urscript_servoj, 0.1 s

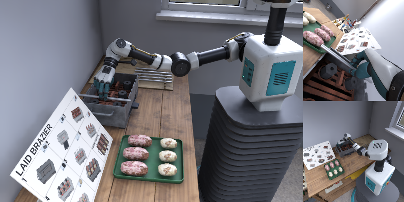R joints 76 -2 46 47 -86 -65, 724 -56 953, 21 24 -95, 25 92 29, 7, tips 15 36 125, 24 57 126, 6 58 125, -10 43 56, -22 41 51. Torso joints 256. Base. Camera 638 867 1561, -12 -82 -57, -99 12 3
servoj([1.3186, -0.0349, 0.8015, 0.8196, -1.5038, -1.1355])
rq_move(237)
set_thumb([0.015, 0.036, 0.125])
set_index([0.024, 0.057, 0.126])
set_middle([0.006, 0.058, 0.125])
set_ring([-0.010, 0.043, 0.056])
set_little([-0.022, 0.041, 0.051])
set_torso([0.256])
set_base([0.000, 0.000, 0.0000])

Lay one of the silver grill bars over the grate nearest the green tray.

servoj([1.3062, -0.0339, 0.7880, 0.8221, -1.4859, -1.1565])
rq_move(255)
set_thumb([0.016, 0.050, 0.120])
set_index([0.022, 0.050, 0.123])
set_middle([0.006, 0.053, 0.123])
set_ring([-0.010, 0.042, 0.056])
set_base([0.000, 0.000, -0.0001])
